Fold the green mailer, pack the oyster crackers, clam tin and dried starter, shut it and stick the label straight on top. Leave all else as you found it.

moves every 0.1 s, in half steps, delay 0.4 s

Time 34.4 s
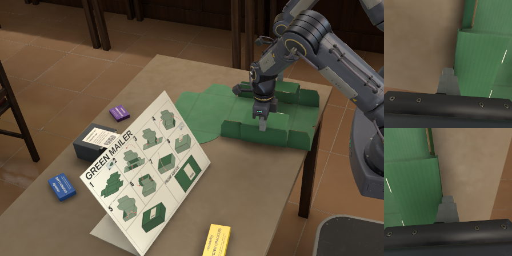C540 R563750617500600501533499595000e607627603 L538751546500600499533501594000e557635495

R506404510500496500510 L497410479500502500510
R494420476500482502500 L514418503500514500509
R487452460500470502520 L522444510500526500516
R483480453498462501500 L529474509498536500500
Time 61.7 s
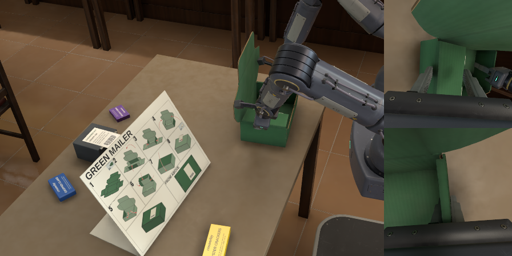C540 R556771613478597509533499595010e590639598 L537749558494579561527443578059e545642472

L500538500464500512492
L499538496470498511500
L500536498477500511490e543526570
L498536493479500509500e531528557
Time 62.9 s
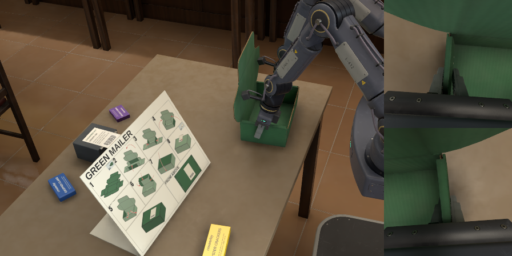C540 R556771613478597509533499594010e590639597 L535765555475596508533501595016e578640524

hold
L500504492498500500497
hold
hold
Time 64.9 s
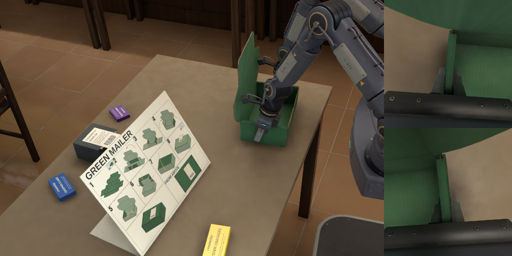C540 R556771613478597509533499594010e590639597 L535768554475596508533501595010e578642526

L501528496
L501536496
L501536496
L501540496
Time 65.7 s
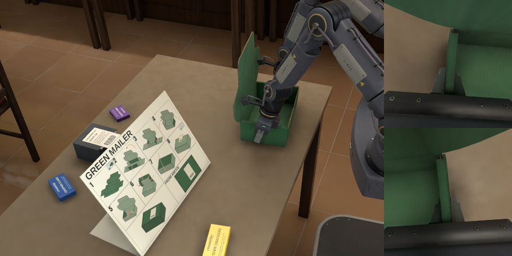C540 R556771613478597509533499595010e590639597 L535770554475596508532500595010e577644526

hold
L498502501500500500500
hold
L498502501
hold
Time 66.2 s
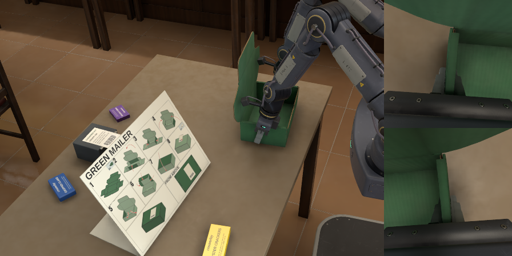C540 R556771613478597509533499595010e590639597 L535770554476597508532501595010e576644526

hold
L500500500500500500500
hold
hold
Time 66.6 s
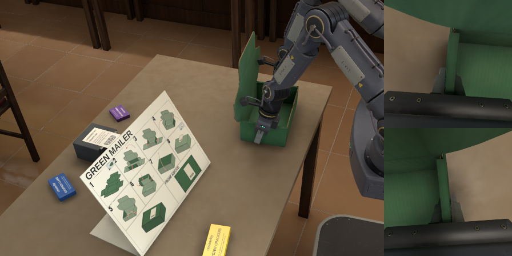C540 R556771613478597509533499594010e590639597 L535770554477597507532501595010e576644526

hold
L500498500500500500500
hold
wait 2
R500526500503500505516 L500518498499500504517
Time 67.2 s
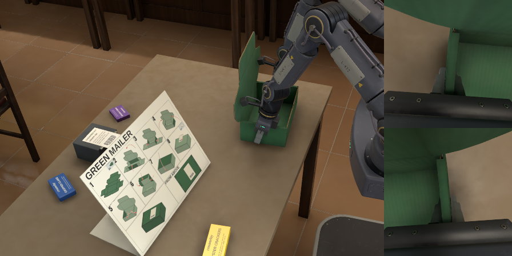C540 R556771613478597509533499594010e590639597 L535770554477597507532500595010e575644525

R498532500 L499534496499500506500
R500534500 L499536496
hold
hold
L499534496
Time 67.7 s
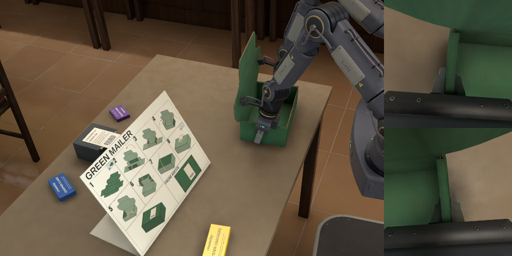C540 R556771613478597509533499594010e590639597 L535770554476597507533501595010e575644526

hold
hold
R498514501 L499512496
R498492500 L499490496
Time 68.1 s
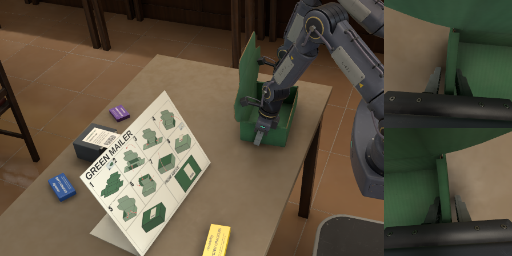C540 R556771613479597509533498594026e589640597 L535771554477597507533501595027e575645526

R498468501 L499458498
R498440500 L500426498
R501416496 L503402497
R501402496 L502394492500500502503
R500398500502500500500 L493404478498508500500
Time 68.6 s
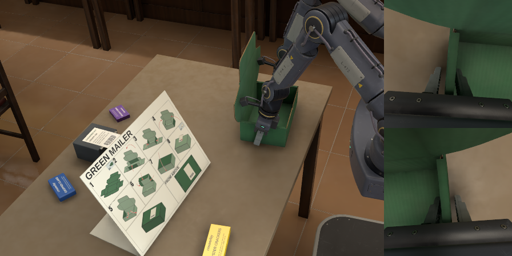C540 R556770613479597509533498594026e590639597 L535770554478597506533501595027e575644525

R499400504 L484426457496516499508
R500406510 L472458429497526497500
R500408516 L465482405495536497506
R500422518 L461496392493540496500
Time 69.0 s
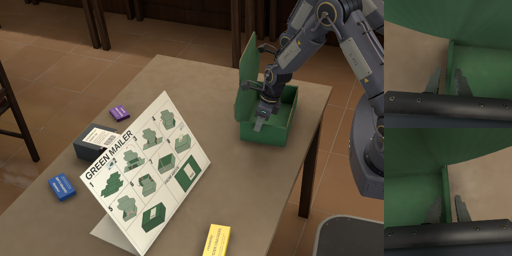C540 R556755613476597510533498594026e598627591 L535752554475597507533502595027e582631518

R499444514 L462498396493540496506
R500470508 L462500394493540496500
R501490502 L462500394493542496506
L462502394493540496500
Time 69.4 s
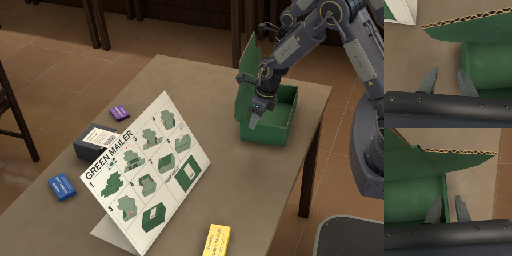C540 R555734616476597511533498594026e610616584 L530741540478597508549504587041e576622501

R502500499 L462502394493540494505
L464502396493540494500
L462502394493542496506
L462504396493540496500
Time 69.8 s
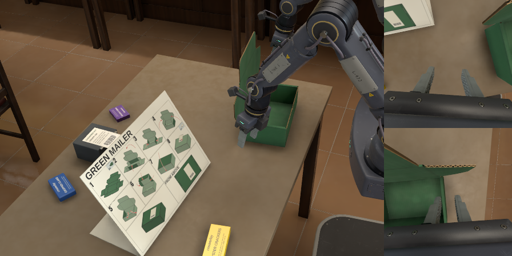C540 R555727618476597511533498594026e615613583 L522741519483598509572506569053e566621481

L462506394493540496506
L462508394493540496500
L463510392493542496506
L464512394493542496500
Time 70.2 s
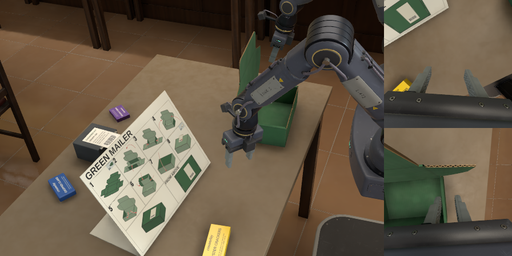C540 R555727618476597511533498594026e615613583 L513741496489599508590506544064e561624461

L464514396493542496505
L462516396493540496500
L464520403495538497504
L471522417494534499500
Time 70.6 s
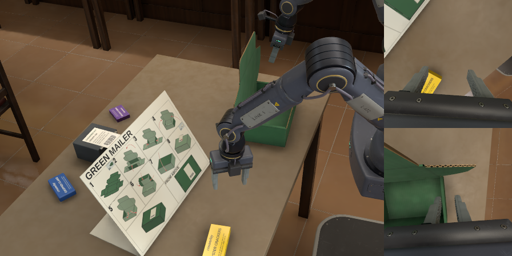C540 R555727618476597511533498594026e615613583 L505743474495600506599504516076e558629447

L478522437496526499500
L490512467496514499500
hold
hold
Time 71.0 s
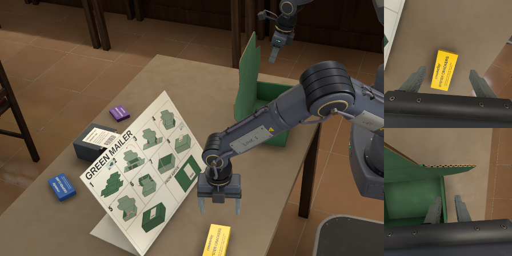C540 R555727618476597511533498594026e615613583 L497747453499600502599501487085e555636437

L501498502
hold
hold
hold
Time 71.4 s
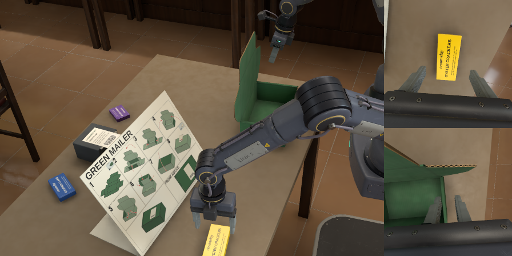C540 R555727618476597511533498594026e615613583 L494750444500600500597500475085e553640434

R503500503 L501498502
hold
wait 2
L504518501
L504540501
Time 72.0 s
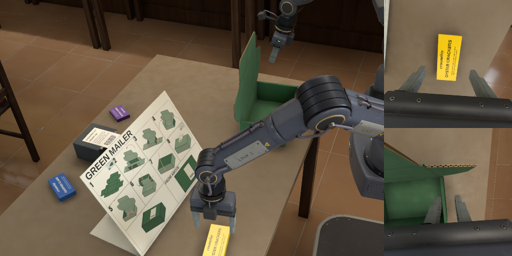C540 R555727618476597511533498594026e615613583 L494750445500600500597500475085e553640434

L504560499
L502566499
L502562500501502502500
L502548500501502502467
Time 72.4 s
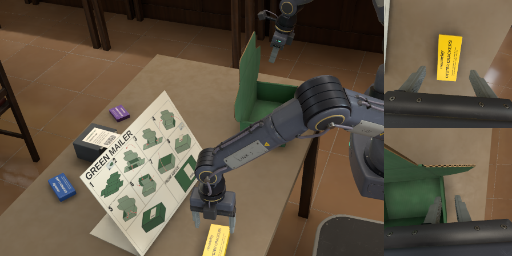C540 R555727618476597511533498594026e615613583 L494751445500600500597500475085e553641434

L504538501
L504532501
L502518500
hold
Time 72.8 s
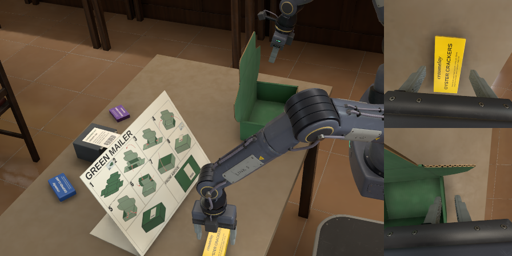C540 R555727618476597511533498594026e615613583 L494764445500600500597500475085e548649434

hold
L502476499
L505450503500498500492
L519434523500490500500
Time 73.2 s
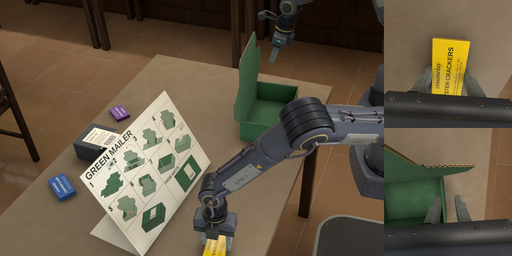C540 R555727618476597511533498594026e615613583 L494771445500600501597501475058e546653434

L538438548500482500490
L553450571500474500500
L558466584500470500500
L560476591500468498500
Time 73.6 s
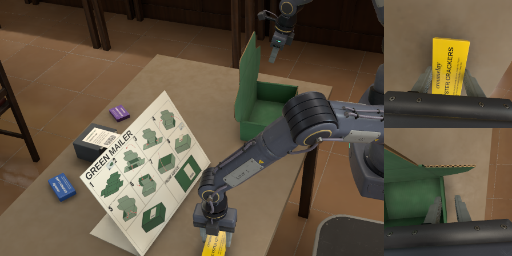C540 R555727618476597511533498594026e615613583 L495764445499600501597501476057e548650434

L560476593500468498500
L559476595500466500500
L558478592500466500500
L557480594500466500500
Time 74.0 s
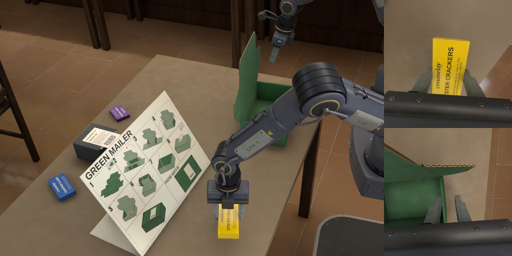C540 R555727618476597511533498594026e615613583 L505755461499600500600501495056e553637442

L557480596500466498500
L554480598500468498500
L553480595500468500500
L551480597500466500500
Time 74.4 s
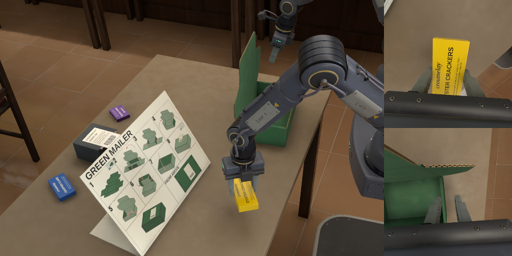C540 R555727618476597511533498594026e615613583 L517751480499600500598501519056e556629454

L552482599502466500500
L550484601502466500500
L546484598500468498500
L545484602500466498500
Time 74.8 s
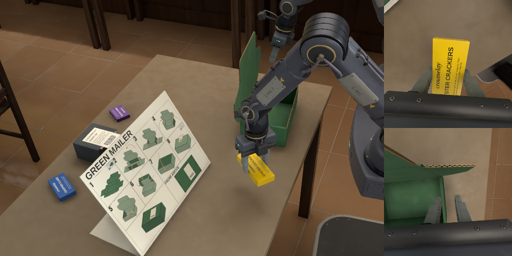C540 R555727618476597511533498594026e615613583 L528747500499600500591501542056e560624468

L543486601502466500500
L542486605502466500500
L536488604500468500500
L532490607500466500500
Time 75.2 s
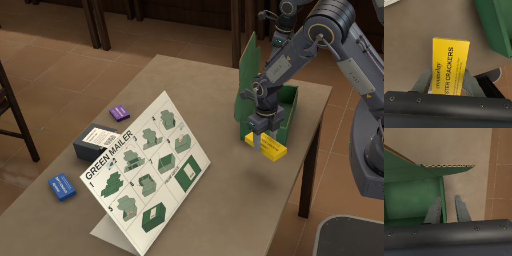C540 R555727618476597511533498594026e615613583 L538744522500600500578500563056e566622483

L526494605502466500500
L516498605502468500500
L508502603502468500500
L497504588502472500500
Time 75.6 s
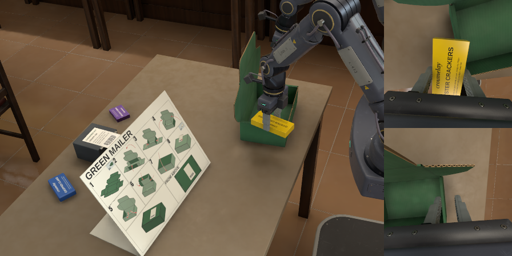C540 R555727618476597511533498594026e615613583 L546742544500600499560501580056e572623498

L489506563502480500500
L490504533500490500500
L496502509500496500500
hold
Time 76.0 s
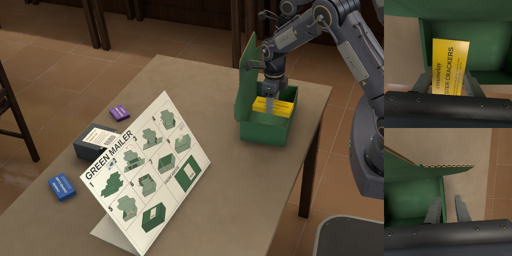C540 R555727618476597511533498594026e615613583 L549742566500600500539500592056e577629513

hold
hold
hold
L501498496
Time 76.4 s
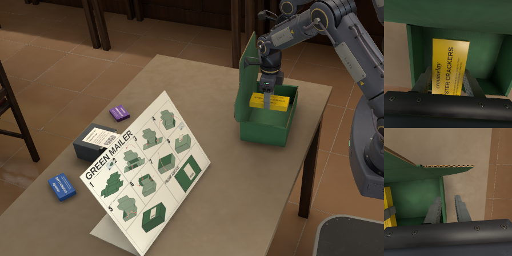C540 R555727618476597511533498594026e615613583 L547743572500600500533500595056e578635519

L501496494
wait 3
L498526500
L493554502
L496582501
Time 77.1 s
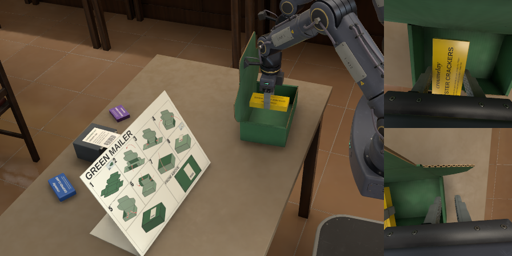C540 R555727618476597511533498594026e615613583 L547743572500600500533500595056e578634519

L498594500
L500586498
L500566498
L500548498
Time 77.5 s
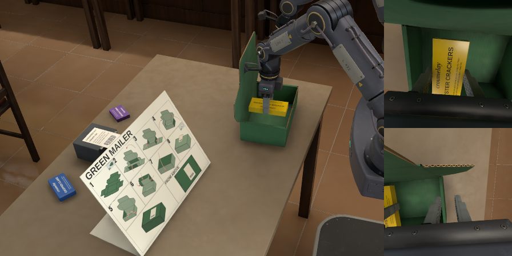C540 R555727618476597511533498594026e615613583 L546750572500600500533500595056e576638521

L500536498502500500512
L502516499
hold
L503504497
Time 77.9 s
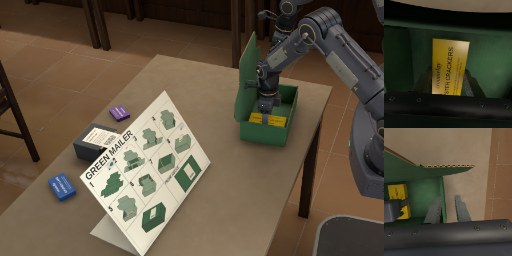C540 R555727618476597511533498594026e615613583 L546767572500600500533500595056e573649527

hold
hold
L500498498
hold
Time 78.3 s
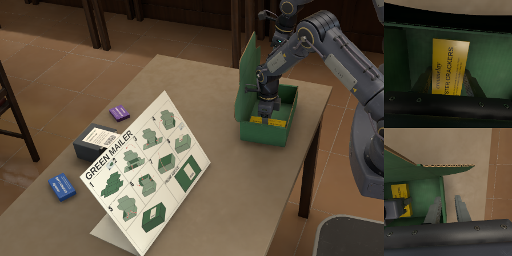C540 R555727618476597511533498594026e615613583 L546770572500600500533500595065e572652528

hold
L500472498
L500444498
L500416498
L501402496
L502396490
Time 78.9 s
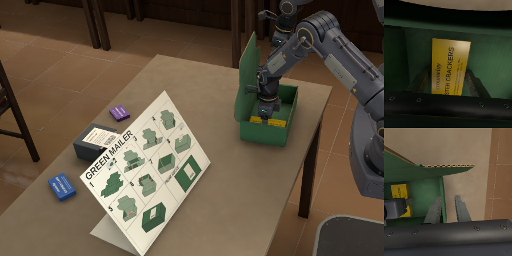C540 R555727618476597511533498594026e615613583 L546771572500600500533500595068e572652528

L501402478499498498500
L494424447499494498500
L487446417500490500500
L480456398500490500500
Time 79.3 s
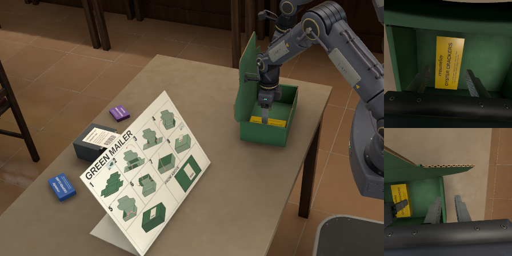C540 R555727618476597511533498594026e615613583 L546755572500600501533500595068e574642523

L475458399500490500500
L469458400500488500500
L464458401500488500500
L459458408498490500500
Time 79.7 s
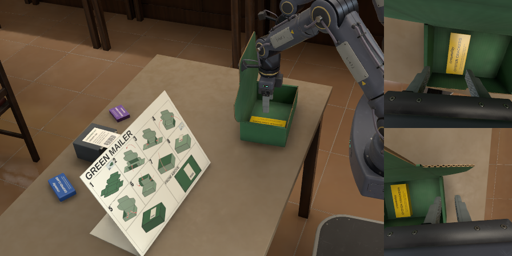C540 R555727619476597511533498594026e615613583 L544739563500600500529500596068e577629512

L452456408498488500500
L445458413498488500500
L435460418500488500500
L426462431500490500500
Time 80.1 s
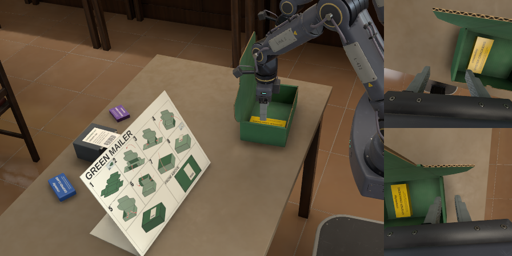C540 R555727618476597511533498594026e615613583 L538730542500600501521499598068e576619497

L422466442500490500500
L428476464498492500500
L441484481498492501500
L466492494500496502500
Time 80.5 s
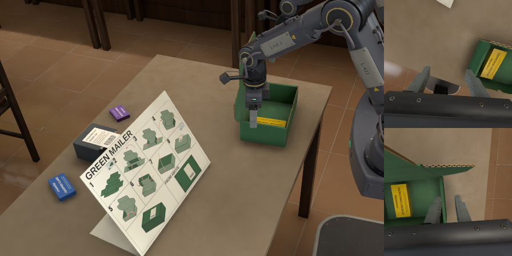C540 R555727618476597511533498594026e615613583 L527722524500600501513499599068e575616484

hold
hold
hold
hold
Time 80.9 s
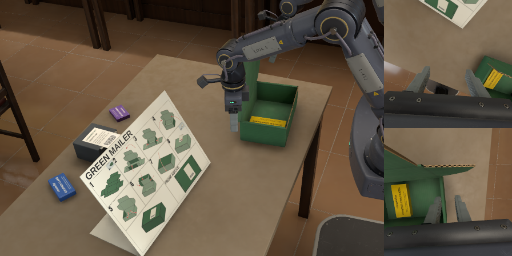C540 R555727618476597511533498594026e615613583 L511716516501600500507500600068e570618481

hold
L502500500
hold
hold
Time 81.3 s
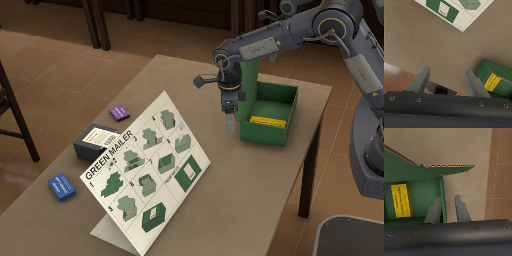C540 R555727618476597511533498594026e615613583 L510716516500600500506500600068e569619481

L502498500
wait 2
B501501498
B503506491
B507513480
B511520469
B514526459
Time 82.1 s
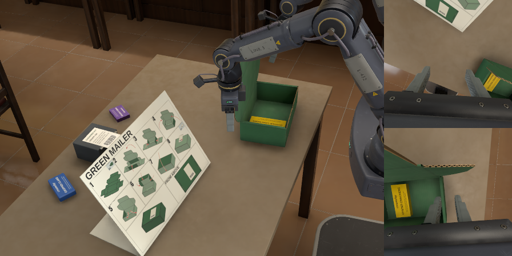C540 R555727618476597511533498594026e615613583 L510716516500600500506500600068e569619481

B518533449
B521538441
B525543433
B526545428
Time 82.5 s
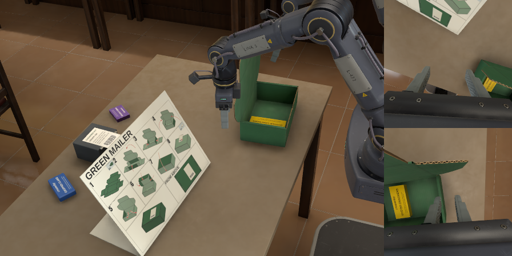C540 R558727620477597512539498592026e615613581 L506716521500600500513500599068e564619482

B529549422
B530550420
B532553416
B531552418
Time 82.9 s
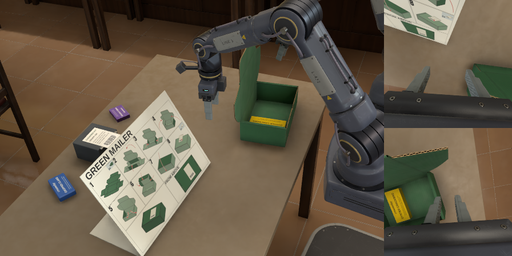C540 R564727622479597516555498584026e614613574 L496716533500600500530500595068e547619485

B531553416
B530551420
B529548423
B526544430
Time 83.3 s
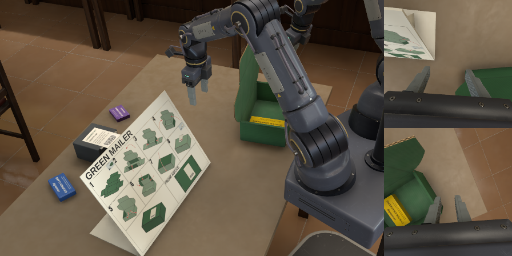C540 R573727623484597520573498569026e611613565 L486716553500600500552500586068e525619493

B523541436
B520536445
B517530453
B513523463
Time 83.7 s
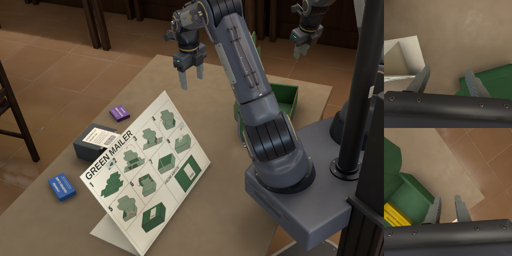C540 R582727622489597524586498550026e605613557 L481716574500600500570500571068e506619507

B509517473
B506511483
hold
hold
